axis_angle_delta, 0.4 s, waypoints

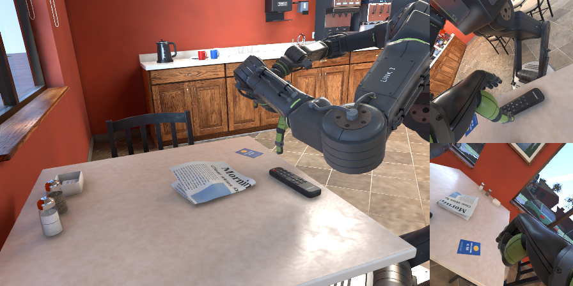R 473 -2 158, 23 28 -93, 60 71 37, 0, tips 21 44 80, 18 48 125, 6 44 75, -10 40 66, -22 39 60. L 285 236 115, -3 -4 -100, 58 81 -5, 80, tips 15 -2 125, 21 -98 126, 4 -96 125, -12 -97 121, -28 -98 106. Camera 108 993 393, 45 -83 -33, -89 -45 -6

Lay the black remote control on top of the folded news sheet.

right position: 0.0 0.0 0.0; thumb: 0.0 0.1 0.1; index: 0.0 0.1 0.0; middle: 0.0 -0.1 0.0; ring: 0.0 0.0 0.0; little: 0.0 0.0 0.0
left position: -0.3 -0.2 -4.8; rotation: -0.26 0.17 -0.95 0.5; gripper: 7.8; thumb: 0.0 0.0 0.0; index: 0.0 0.2 0.0; middle: 0.0 0.1 0.0; ring: 0.0 0.2 0.0; little: 0.1 0.1 0.1
